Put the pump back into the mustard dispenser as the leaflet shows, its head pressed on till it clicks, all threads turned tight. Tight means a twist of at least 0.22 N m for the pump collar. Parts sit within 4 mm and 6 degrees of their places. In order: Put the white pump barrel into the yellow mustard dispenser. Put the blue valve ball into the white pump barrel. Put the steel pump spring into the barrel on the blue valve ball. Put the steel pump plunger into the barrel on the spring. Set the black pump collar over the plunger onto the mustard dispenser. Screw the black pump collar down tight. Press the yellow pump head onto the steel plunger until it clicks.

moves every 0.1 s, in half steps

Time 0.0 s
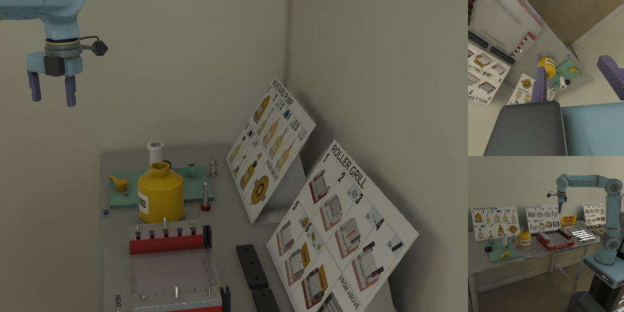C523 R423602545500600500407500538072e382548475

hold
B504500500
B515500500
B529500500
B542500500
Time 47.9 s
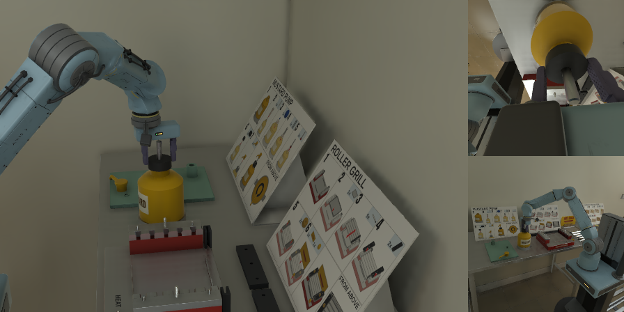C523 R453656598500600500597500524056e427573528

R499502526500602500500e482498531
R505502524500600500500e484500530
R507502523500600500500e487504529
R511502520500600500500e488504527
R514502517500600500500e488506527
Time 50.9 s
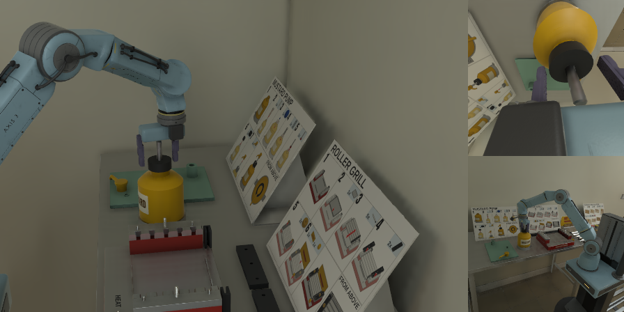C523 R467657604500600500411500454072e417575547

R482500525500396500500e518508493
R478500521500396500500e512504492
R473500516500398500500e509502491
R471500511500396500500e508498488
R472500505500396500500e506496485
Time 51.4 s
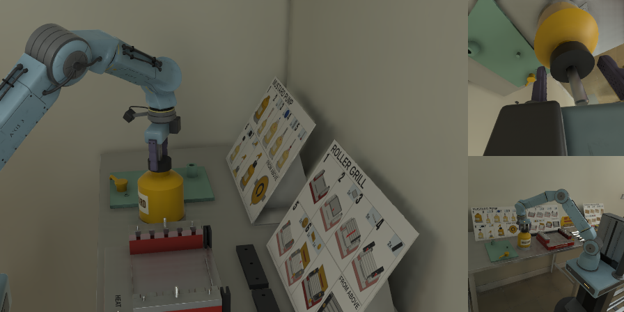C523 R460657608500600500491500400072e420576544

R470500498500398500500e504492480
R471500491500398500500e506490476
R472500485500396500500e508490473
R475500482500396500500e509490471
R479500478500398500500e510492467
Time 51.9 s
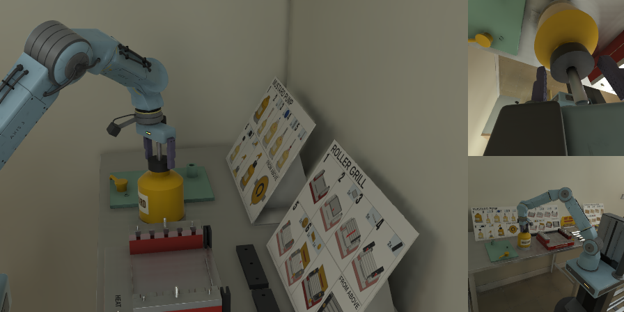C523 R453657605500600500578500438072e422573537

R484500473500396500500e512492464
R490500469500396500500e514494463
R496498470500396500500e516496463
R502500470500396500500e518500464
R509500471500398500500e522504466
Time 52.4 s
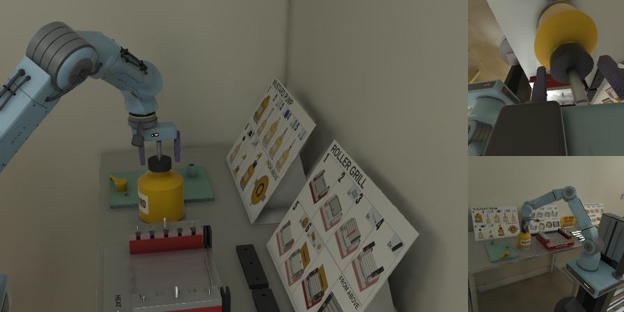C523 R451657597501600500595499532072e426572528

R515500472499398502500e524508465
R518500475499400502500e525512468
R522502481500402500500e532520468
R524500485500406500500e532522473
R525500489500412500500e526520481
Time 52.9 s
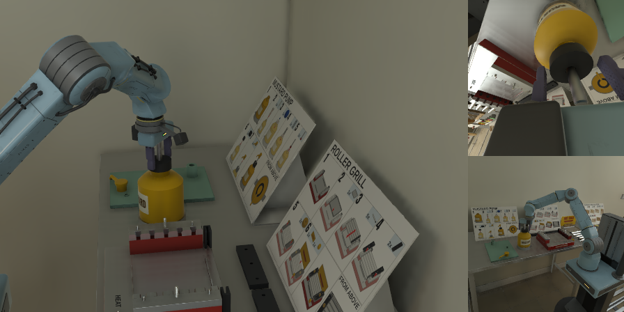C523 R457657591500600500531500595072e434576519

R522500495500424500500e521518487
R520500500500440500500
R513500501500460500500
R505500502500478500500
R503500503500490500500
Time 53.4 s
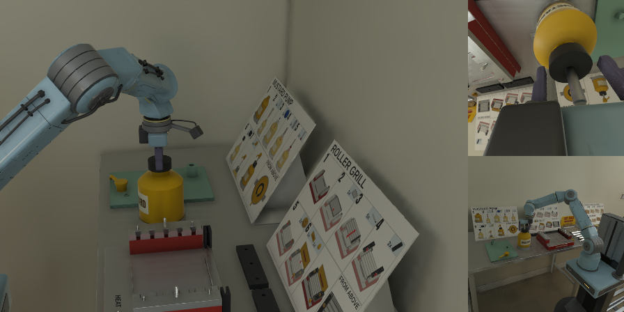C523 R460656591501600500489500599072e438580517

hold
hold
hold
R498502504
R498502505499500502482
R500500504
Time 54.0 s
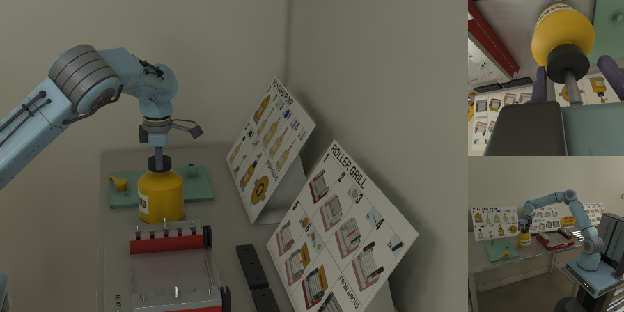C523 R460657592500600500488500599071e438580518

R501500503500500500500
hold
R500500500500502500495
R496500500500514500500
R493500501500528500500
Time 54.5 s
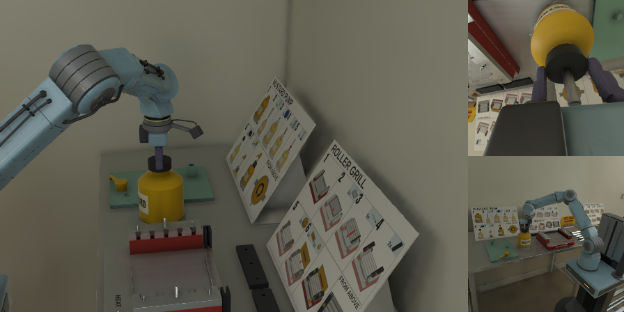C523 R460657592500600500493500600057e438580519

R488500501500546500500
R483500503501564498500
R482500507500580500500e470474519
R480500511500592500500
R480500515500598500500
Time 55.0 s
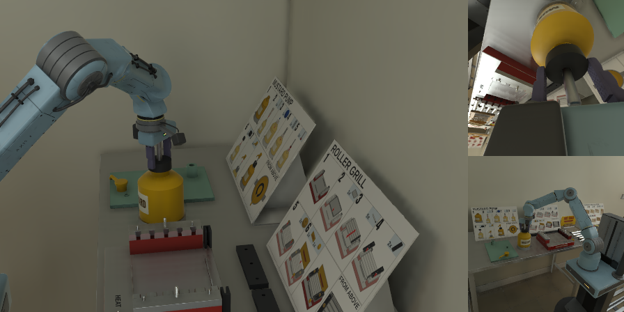C523 R456657594500600500555500583057e431575523

R483500519500598500500
R487500520501600498500
R489500524500600500500e482496527
R496500524500602500500e485500528
R499500526501602498500e482500531
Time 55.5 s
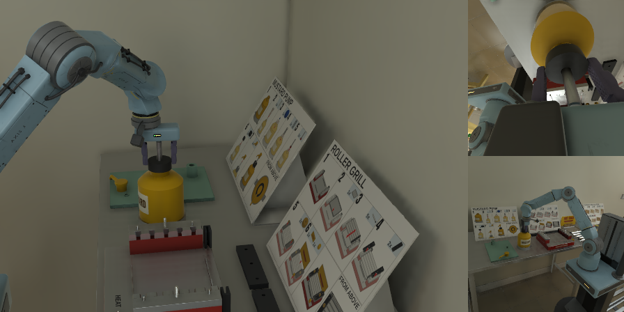C523 R452657599500600500600500503057e425572531

R505500524501602498500e484502532
R507500523500602500500
R513500521500602500500
R516500518500602500500
R518500514500602500500
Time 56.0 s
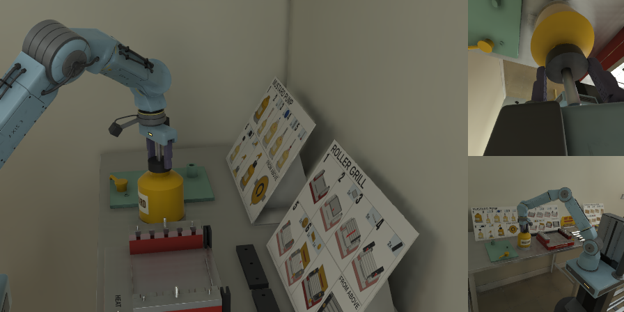C523 R456657605500600500559500419057e421573539

R520500509500602500500e492506523
R522500505500600500500e495506517
R522500501500602500500e493506516
R521500496498602499500e491504516
R519500491500602500500
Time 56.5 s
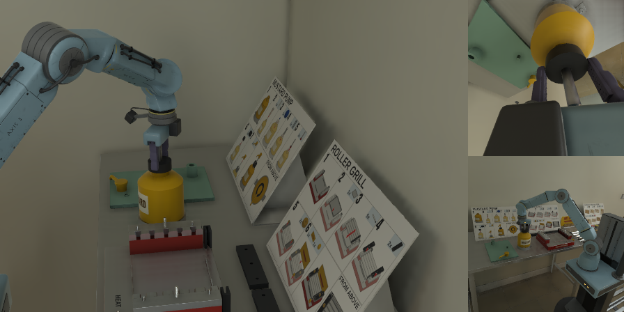C523 R462657606500600500466500406057e419575544

R516500488500600500500
R514500484500600500500
R510500483500600500500
R506500481500600500500e487494505
R504500482500586500500
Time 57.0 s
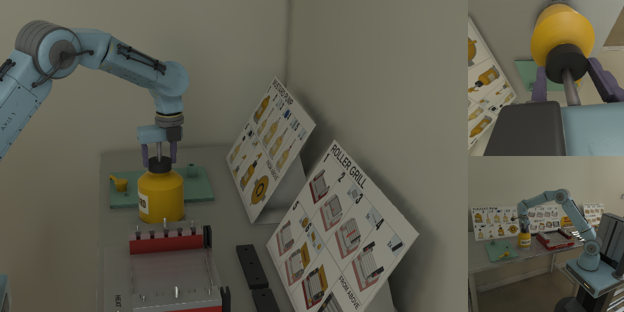C523 R467657601501600500404500473057e415574547

R499500487500570500500
R498500490500548500500
R497500497500530500515
R498500499500514500500
R497500501
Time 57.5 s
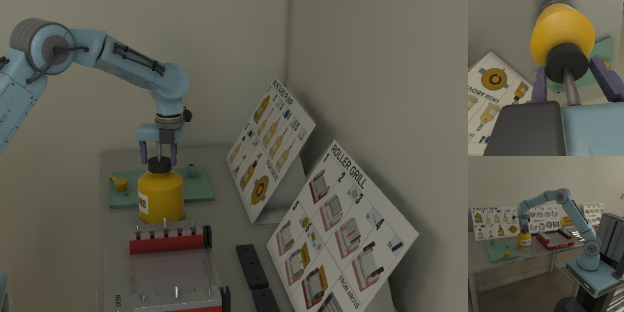C523 R467657599501600500401501515066e412573548

hold
hold
R502500501500494500500
R505500502499488502500
R508500506499472502500
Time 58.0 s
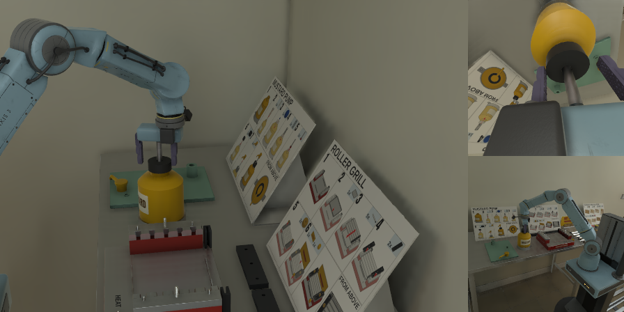C523 R467657599500600500401500511072e413573548

R506500511500454500500
R499500522500428500500
R492502527500406500500e522510495
R485502528500394500500
R481500524500392500500
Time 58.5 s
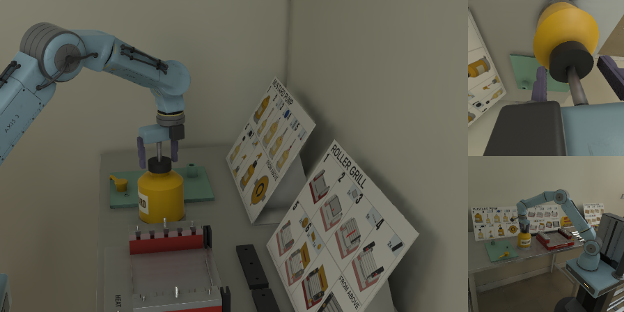C523 R466657605500600500419500441072e417575547

R476500520500394500500
R474500515500394500500
R470500509500394500500e512498483
R468500503500392500500e512496479
R469500495500394500500e508492477
